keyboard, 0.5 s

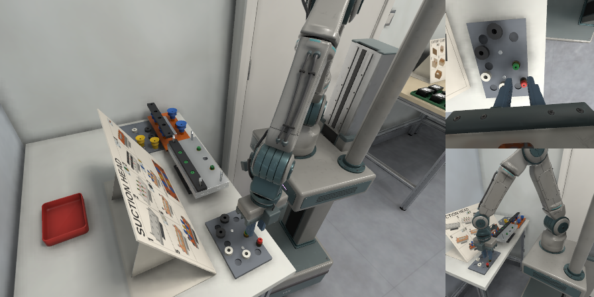R 121 555 370, 0 100 0, 87 0 49, 26. Base. Camera 621, 4 63 78, 100 -7 0

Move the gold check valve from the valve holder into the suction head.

> a12 f1 w11
